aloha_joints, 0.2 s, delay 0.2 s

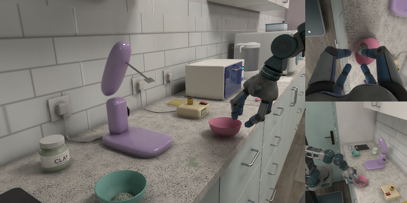R joints 104 -87 -13 127 -9 42 36, 371 -223 82, 42 0 -91, 64 -71 30, 48, tips 0 -33 158, 34 0 158, 0 34 158, -34 0 158. Torso joints 538. Camera 153 577 366, 59 -76 -26, -80 -60 -5
[1.819, -1.523, -0.234, 2.224, -0.162, 0.729, 0.629, 0.30, 0.000, -0.033, 0.158, 0.034, 0.000, 0.158, 0.000, 0.034, 0.158, -0.034, 0.000, 0.158, 0.538]

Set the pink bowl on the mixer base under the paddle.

[1.778, -1.504, -0.141, 2.289, -0.131, 0.568, 0.613, 0.20, 0.000, -0.025, 0.158, 0.026, 0.000, 0.158, 0.000, 0.026, 0.158, -0.026, 0.000, 0.158, 0.538]
